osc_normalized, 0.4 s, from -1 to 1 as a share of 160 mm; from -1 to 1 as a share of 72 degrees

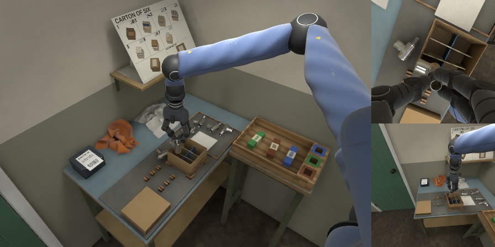R 802 -248 204, -1 0 -100, -81 -59 0, 6, tips 0 -15 176, 15 10 177, -15 18 178. Base. Camera 147 194 988, 60 -45 -67, -60 -80 0

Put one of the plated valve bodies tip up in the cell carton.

[-0.004, 0.002, -0.187, -0.004, 0.005, 0.006, 1.00, 0.000, 0.000, 0.000, 0.000, 0.000, 0.000, 0.000, 0.000, 0.000, 0.000, 0.000, 0.000]
